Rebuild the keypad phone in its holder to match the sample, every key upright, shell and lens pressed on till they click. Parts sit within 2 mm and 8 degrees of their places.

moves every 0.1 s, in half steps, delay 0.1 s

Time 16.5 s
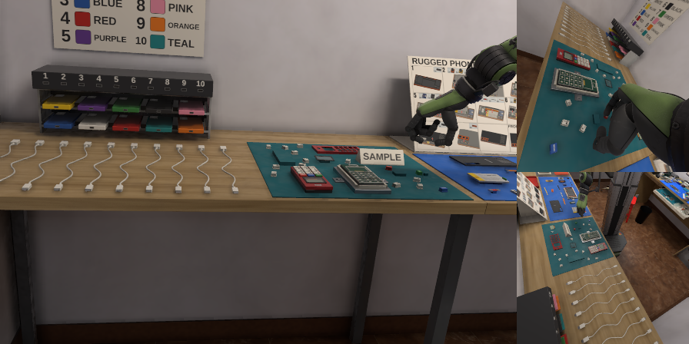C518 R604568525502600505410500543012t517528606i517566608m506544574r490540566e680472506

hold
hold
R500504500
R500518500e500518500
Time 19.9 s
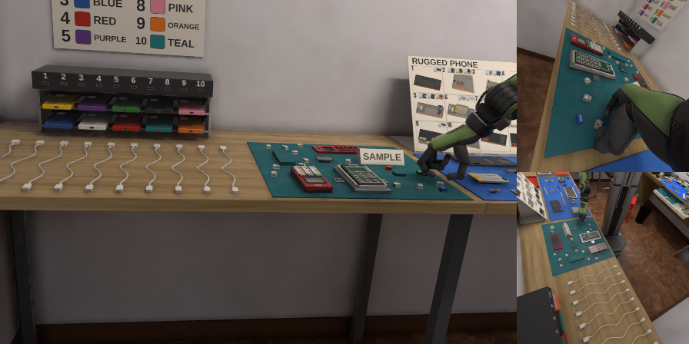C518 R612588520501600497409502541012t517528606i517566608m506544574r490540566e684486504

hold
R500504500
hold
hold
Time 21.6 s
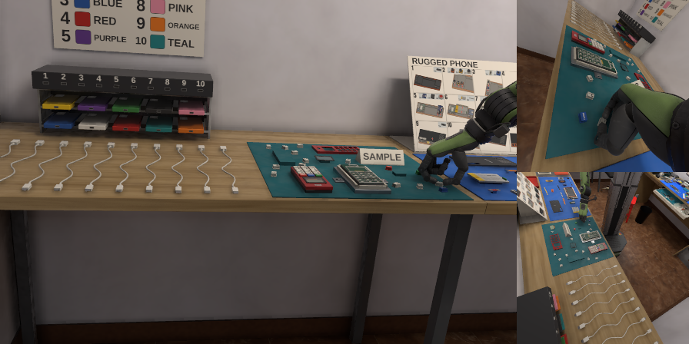C518 R612591520500600498409501542003t518533606i518559608m506544571r490540562e684489502

R500500500500498500500m500500497r500500497
R500492500500496500500
R500484502500494500500m500500497r500501498
R500476502498498498500
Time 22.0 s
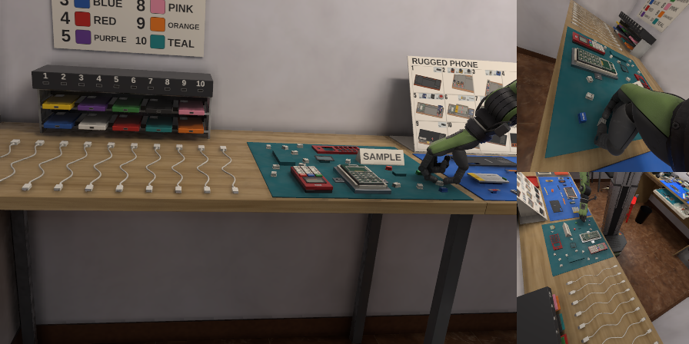C518 R612589520500600498408501540003t518533607i518559608m506544567r490541559e684488503

R500474502496504497500
R500482500m500501499r500501499
hold
hold
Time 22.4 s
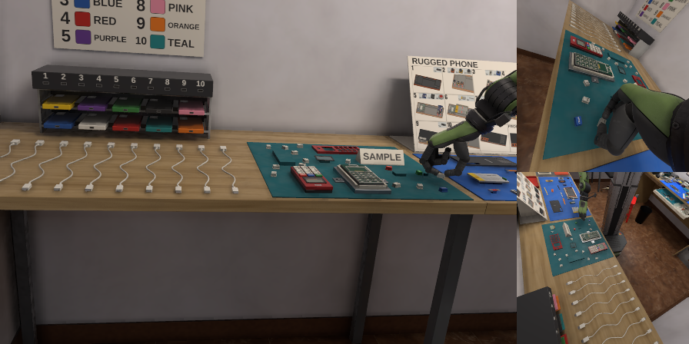C518 R612585520501600496409503541003t518533607i518559608m506544565r490542558e684483507

hold
B504500500
B515500500
B527500500
B530500500
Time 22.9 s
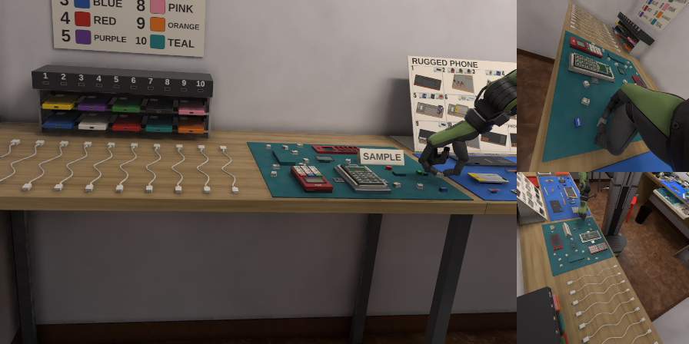C518 R611585520501600496409502541004t518533607i518559608m506545565r490542558e682483507

B521500500
hold
hold
hold
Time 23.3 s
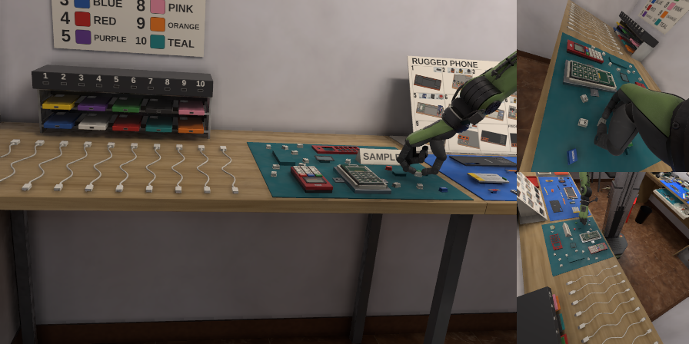C518 R599586521502600496409503541004t518533607i518559608m506545565r490542558e673483508

hold
hold
hold
hold
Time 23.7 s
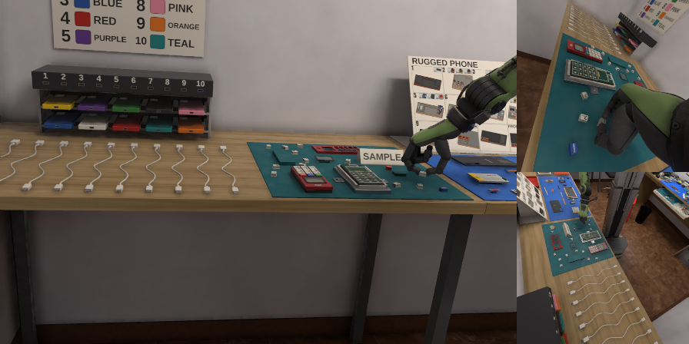C518 R601585521501600496409503541004t518533607i518559608m506545565r490542558e673483508

hold
hold
hold
R496492499502496498500
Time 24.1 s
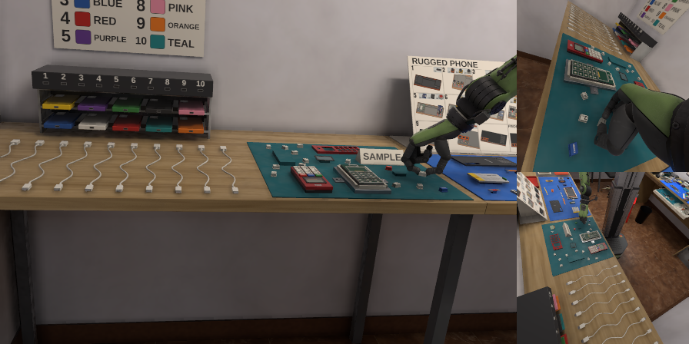C518 R601585521501600496409503541004t518533607i518559608m506545565r490542558e673483508

R494482497
R491486495498510498500
R485494492494528497500
R479498489492536499500
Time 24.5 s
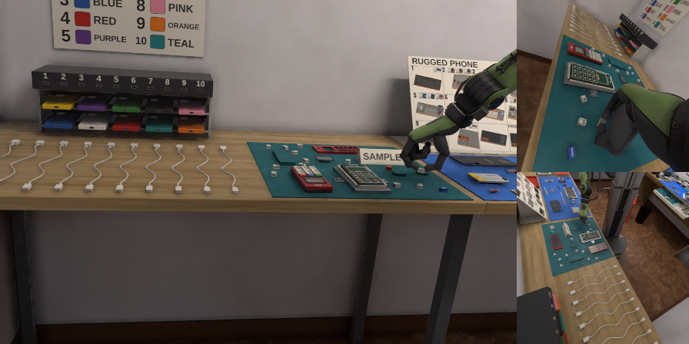C518 R600583521502600497409504542004t518533607i518559608m506545565r490542558e673482509

R477500489492536499500
R479500491494536499500
R479498493494536501500
R479498493494536501500
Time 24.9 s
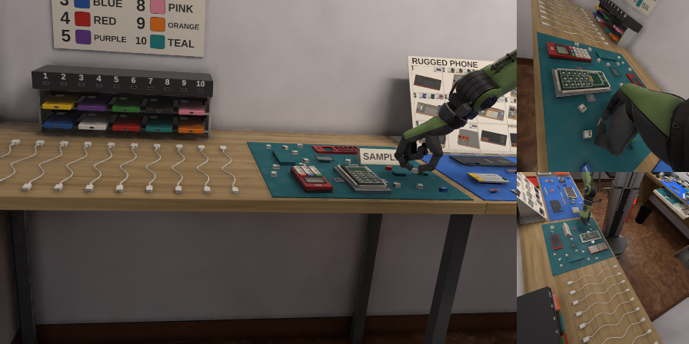C518 R596583518501600491424507565004t518533607i518559608m506545565r490542558e672487505

R479498493494538501500
R481498493494538501500t499503498i501495497
R481498493494536501500
R481500493494536501500
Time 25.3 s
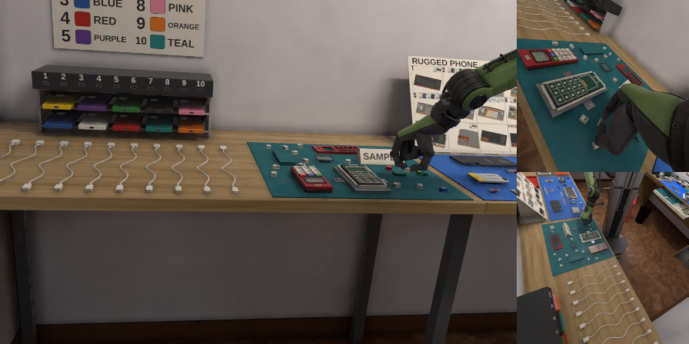C518 R592582516497599486445510583004t518533607i518559608m506545565r490542558e669492502

R481500493494536501500
R483500493494536501500
R481500493494536501500
R481500493496536501500
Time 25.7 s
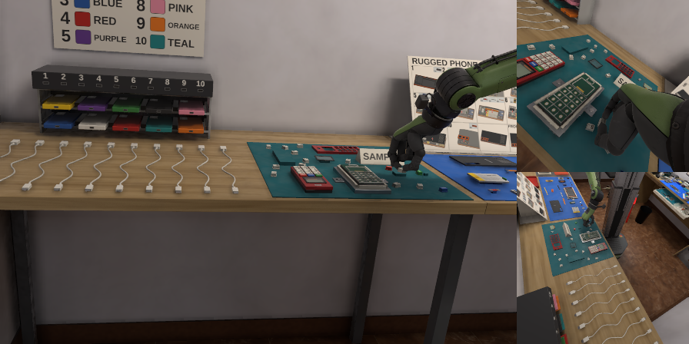C518 R587582514492598483469514594004t517533607i518559608m506545565r490542558e665498498

R483500493494536501500
R483500493496538501500
R483502491496538501500
R483500491496536501500
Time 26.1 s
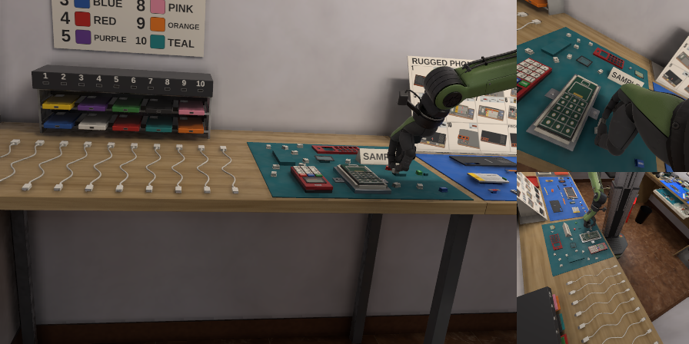C518 R583583512486597482496518598004t517533607i518559608m506545565r490542558e659503494

R483500489496536501500
R483502489496536501500
R485502490496536501500
R485500490498538502500
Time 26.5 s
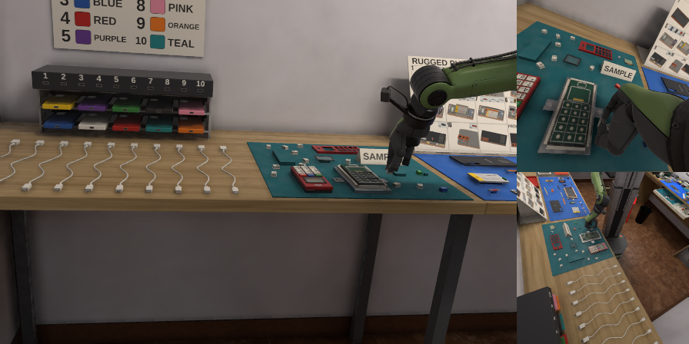C518 R579583510479596483522521595004t517533607i518559608m506545565r490542558e653507489

R485500490498538502500
R484500487498536502500
R484500487498536502500
R484500487498538500500
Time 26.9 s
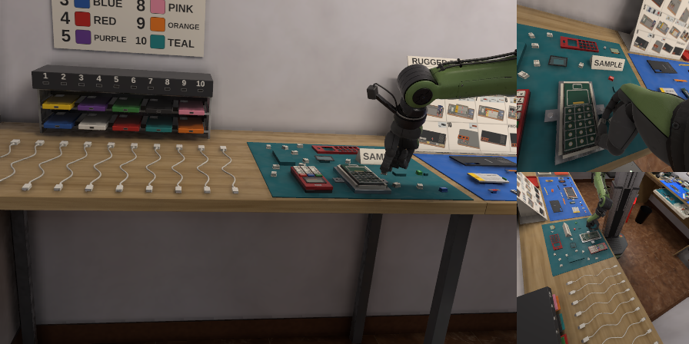C518 R576583508474596487547524585004t517533607i518559608m506545565r490542558e647511486

R481500489498538500500
R481500489500536500500
R481498489500536500500
R481498489500538500500
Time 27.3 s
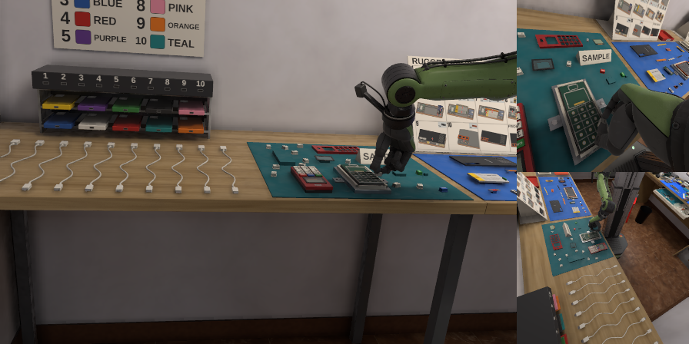C518 R572583505471595494569525568004t517533607i518559608m506545565r490542558e639513482

R479498489502538500500
R479498489502536500500
R480498487502536498500
R482498487502536498500
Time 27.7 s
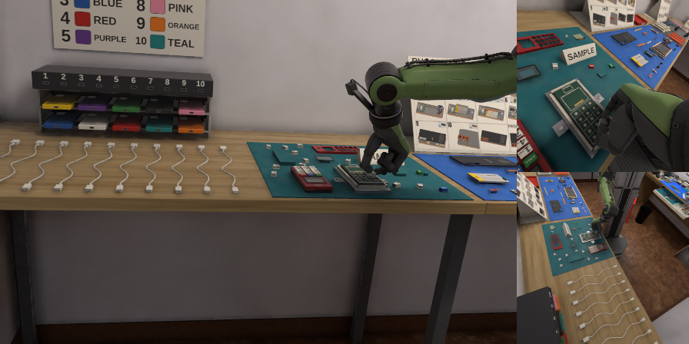C518 R567583503470595503585525547004t517533607i518559608m506545565r490542558e630515479

R482500487504536499500
R481500489504534499500
R483498489504528499500
R491498493502516500500
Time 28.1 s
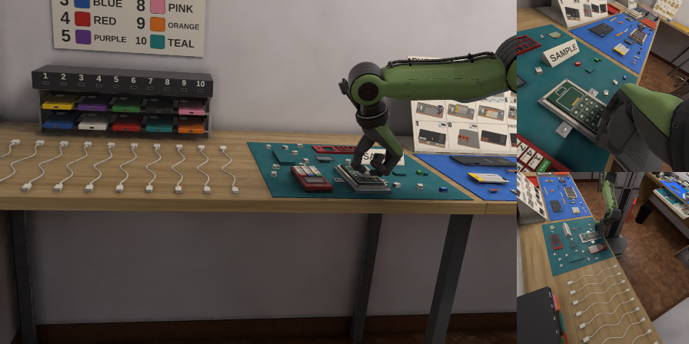C518 R563582501474595514595523523004t517533607i518559608m506545565r490542558e621515476

hold
hold
hold
hold
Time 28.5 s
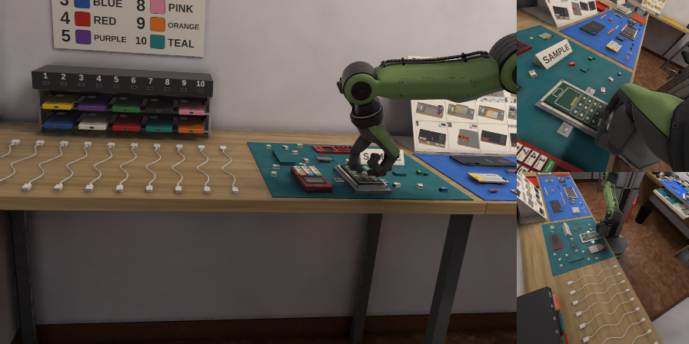C518 R562582500475595517596523516004t517533607i518559608m506545565r490542558e618515475

hold
hold
R502502500504502511500
R504504501507506519500
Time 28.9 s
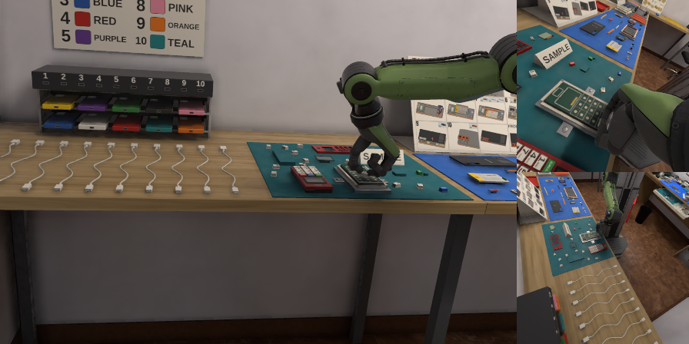C518 R562582500475595516596523516004t517533607i518559608m506545565r490542558e618515475

R504508501506504515500
R502510500
R498510500
R496510499500500500500
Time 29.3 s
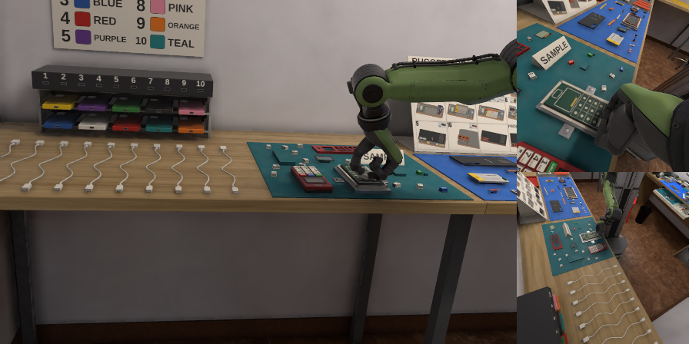C518 R562584501466592521594531515004t517533607i518559608m506545565r490542558e623515475

hold
R500502500
R502502498
R505502497
